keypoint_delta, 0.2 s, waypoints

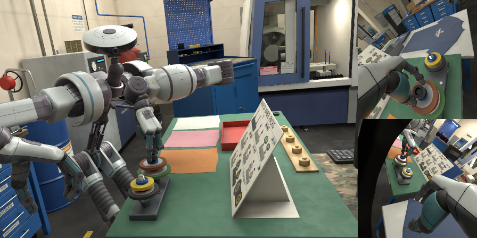R -328 320 581, 0 100 -1, 80 1 60, 58, tips 21 18 154, 30 97 155, 6 97 155. L -142 402 980, 0 100 0, -53 0 85, 9, tips -1 -36 153, 44 -76 155, 9 -55 88. Base. Camera 546, -3 28 96, 99 11 0

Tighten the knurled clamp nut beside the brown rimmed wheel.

R500500500496500498503500503t500500500i500500500m500500500 L500500500491499512507499487t517511500i483490500m500500500 B500500500
